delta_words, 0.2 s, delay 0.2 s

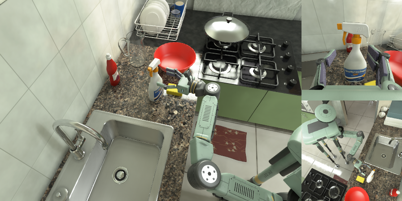R 34 735 685, -85 11 51, 51 0 86, 86. Camera 1764, -4 80 60, 100 4 0

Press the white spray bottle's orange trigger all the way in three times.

R right 33 down 1 near 19 tipaway 0 open 34
